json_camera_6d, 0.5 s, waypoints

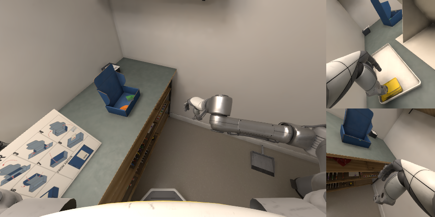R 156 28 691, -4 57 82, -43 -75 50, 51, tips 13 17 134, 25 84 135, 7 85 135, -11 43 71. L -779 241 609, 1 62 78, -34 74 -58, 32, tips 13 -18 134, 16 -84 135, 7 -47 80, -11 -44 72. Base. Head 0 50. Camera 702, 0 -64 -77
{"right": {"position": [0.156, 0.028, 0.691], "rotation": [-0.901, 0.334, -0.278, -0.433, -0.752, 0.498], "gripper": 0.051, "thumb": [0.013, 0.017, 0.134], "index": [0.025, 0.084, 0.135], "middle": [0.007, 0.085, 0.135], "ring": [-0.011, 0.043, 0.071]}, "left": {"position": [-0.779, 0.241, 0.609], "rotation": [0.941, 0.256, -0.221, -0.338, 0.738, -0.585], "gripper": 0.032, "thumb": [0.013, -0.018, 0.134], "index": [0.016, -0.084, 0.135], "middle": [0.007, -0.047, 0.080], "ring": [-0.011, -0.044, 0.072]}, "base": [0.000, 0.000, 0.000], "head": [0.000, 0.880]}

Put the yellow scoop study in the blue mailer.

{"right": {"position": [0.156, 0.028, 0.691], "rotation": [-0.901, 0.334, -0.279, -0.433, -0.752, 0.497], "gripper": 0.051, "thumb": [0.013, 0.017, 0.134], "index": [0.025, 0.084, 0.135], "middle": [0.007, 0.085, 0.135], "ring": [-0.011, 0.043, 0.071]}, "left": {"position": [-0.778, 0.255, 0.626], "rotation": [0.942, 0.257, -0.218, -0.337, 0.734, -0.590], "gripper": 0.031, "thumb": [0.013, -0.018, 0.134], "index": [0.016, -0.084, 0.135], "middle": [0.007, -0.047, 0.079], "ring": [-0.011, -0.044, 0.072]}, "base": [0.000, 0.000, 0.000], "head": [0.000, 0.880]}
